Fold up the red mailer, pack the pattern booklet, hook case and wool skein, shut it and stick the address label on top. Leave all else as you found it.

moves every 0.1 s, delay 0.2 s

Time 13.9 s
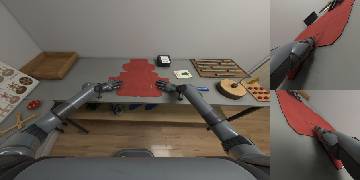C551 R564657367480595522434470569029t559603574i533643596m506655599r478645596e602604254 L454657370521596521431530434029t558397574i533357597m506345600r478355596e397598264 E500552

R499504494i500497502r500498502 L499505494i500501499m500503504r500501502
R498504486i500499498 L498504486i500502500m500504505
R496504474 L497504474i500501500r500502502
R495504465r500498502 L495503466i500502501m500506506r500504504
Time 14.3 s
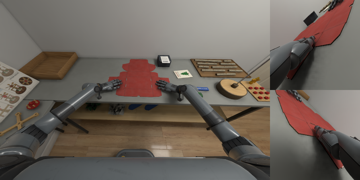C551 R564657365480595522435470569029t559603574i533643596m506655599r478645596e603604253 L454657368521596521431529434030t558397574i533356594m506344598r478354595e397598262 E500552

R495503464m500496505r500498503 L495504464m500506507r501505505
R495503466497499499500 L495505465i500502503r501505505
R495504467i500502498 L495505467i500500502m500505506r500501500
R495504467i500499503 L495506467i500500502r500500499
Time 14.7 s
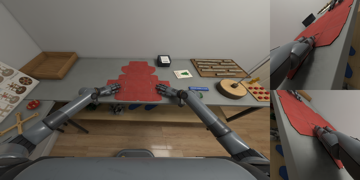C551 R563657353481596522434471570029t559603574i533643594m506655599r478645596e606605242 L452656357521595521431530434028t558397574i533358595m506346600r478356598e391597252 E500552

R495503466t499500500 L495506466m500505505r500500498
R495503466m500495506 L495506465r500500498
R495503465i500497504e500496470 L495505464r500500498
R495504467498499499500i500499502 L496505466r500500498
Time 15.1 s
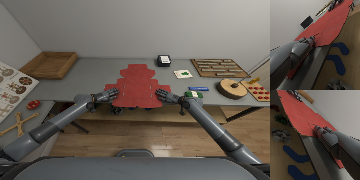C551 R560657339480596522435471570029t558603574i533643595m506655599r478645596e608603228 L450656343521595522431530434028t558397574i533357596m506346601r478357598e386594240 E500552

R496504475m500495505 L497505474i500501502r500500497
R498504484i500499502m500495505 L498505483m500506506r500499496
R499504492i500500501m500494506 L499505492i500501501r500501498
Rm500493507 Li500501501r500500498
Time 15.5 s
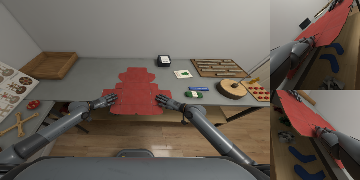C551 R559657327480595522435470570029t558603574i533643596m506654600r478645597e608601217 L448657330521595522431530434029t558397574i533357596m506346600r478355597e383590229 E500552

Ri500499501 Lr500499500
Ri500497503m500492508 Li500502502m500507508r500498500
R501499500 L502501498r500499501
R503490503i500499501m500492508 L509493499i500502503r500501503
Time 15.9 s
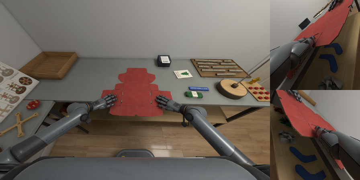C551 R558657325480595522435470570029t558603574i533643596m506654600r478645597e608600215 L448657328521595521431530434029t558397574i533356595m506346599r478356594e383589228 E500552

R506481513498498498500m500492508 L522488499499501501500m500507508
R512477531500496497500i500501499m500494505r500500499 L540491499501500499500i500500501
R518478546502495495500i500501499m500505496r500501499 L550497499502500498500i500500499m500499499r500500499
R520484556503493494500m500508493 L549505499503500497500m500495495r500499498
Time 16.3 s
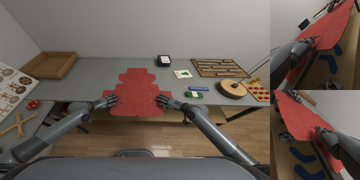C551 R560652327481596521433472569024t558603574i533642598m506646608r478643598e610599217 L453654327521596520431529434026t558397574i533358598m506351606r478355596e384592227 E500552

R521490561504492494500r500501499 L540513499504500497500i500500499m500495494
R521491561504492494500m500503497 L525518500505500497500i500501500r500499498
R519491558504492494500 L512518501506500496500i500501500r500499498
R519491559505492494500 L505517502509500496500i500497496m500499499r500498497
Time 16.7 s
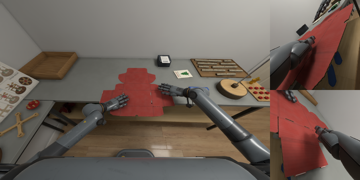C552 R568645350486596523424475561028t558603574i533643597m506652603r478644597e613597240 L473656327525594524432535435026t558397574i533360600m506349603r478357599e398607225 E500552

R517498555505494495500 L502516504512501497500r500498497
R512510544504496496500 L502515506513501498500t499499500
R505520532503498497500 L501513505512501499500i500499498r500498497
R499525524502499498500 L500511504508501500500t500499500i500499498r500499497
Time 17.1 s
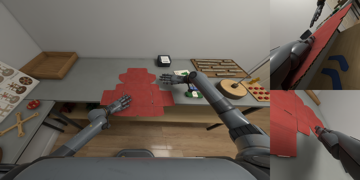C551 R576642376491596528416478549028t558603574i533643597m506653601r478644597e607594265 L477660329532587539436550442028t558397574i533357597m506347601r478357599e401609224 E500552

R491523519502499498500 L499510503504500501500i500499497r500499497
R479513513501499499500 Lt501501500i500500497r500503502
R470505509500498499500 L498508501498501503500t499500501r500500497
R465502508500497499500 L498507500496501503500
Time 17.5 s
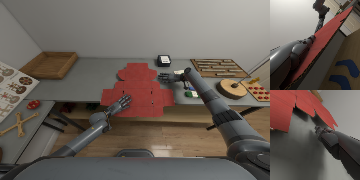C551 R575651387492595530414479546028t558603574i533643597m506653601r478644597e596594278 L478661331536578551438561450029t560397573i533357596m506347601r478356597e400609225 E500552

R465501507500497500500 L498507499493500504500m500501501r500502499
R470500506501497500500 L497505496487499506500m500502503r500504502
R475498505503497501500m500501499 L496503494483499507500i500501502r500502502
R477493506507495501500 L496503493480499507500t498500500
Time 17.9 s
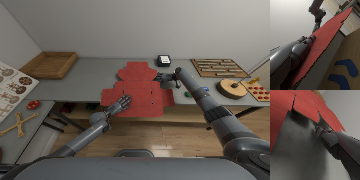C551 R560652391492595530412479542028t558603574i533643597m506653602r478644597e590595282 L478662331535580548437558449030t560397574i534356593m506345598r478354593e400609225 E500552

R475489507510492501500m500501498 L496504492480499507500i500502503m500505506r500502504
R473486506512491502500t499500500m500499500 L497508493482500506500t497499500i500503504m500507508e505503507
R473482505513490502500i500501499 L498511495485500505500t499500500i499504505m500508510r501505507e505504509
R478477502514488501500t499501500i500501498 L499513496489500505500t501500500i499504506m500508510r501506508e502503509
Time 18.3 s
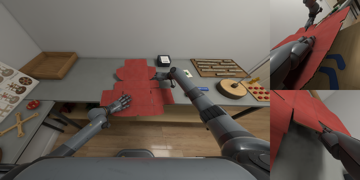C551 R550650393488592538409475533028t557603574i533642597m506654601r478644597e587596283 L477660328530591529435542436032t558397574i534355592m506342595r478352590e401610225 E500552

R482473497513487501500t501500500i500501498 Lt501500500i499505507r501506509e501502508
R488472489508489501500 Lt501500500i499506508m500510512r501507510
R491474484501491501500t503499500i500501499 L499514497492502505500t499500500i499507509m500511512r501509511
R492479484493493501500i500500501 Lm500511513
